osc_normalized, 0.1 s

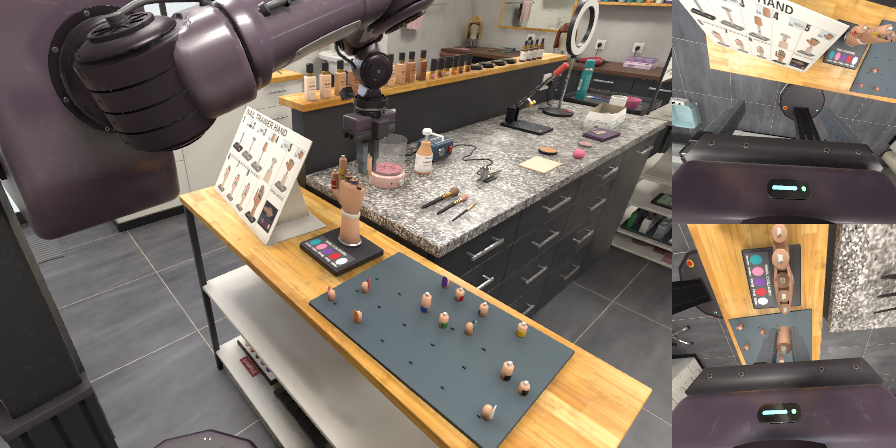R 567 -76 1095, 0 -1 -100, 99 -11 0, 18. L 443 246 1278, 0 0 -100, 0 -100 0, 110. Base. Camera -78 -618 1437, 61 61 -51, 71 -71 1

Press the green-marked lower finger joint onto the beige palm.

[0.020, 0.112, 0.049, 0.000, 0.000, 0.000, 1.00, 0.000, 0.003, 0.000, 0.000, 0.000, 0.000, -1.00, 0.000, 0.000, 0.000]
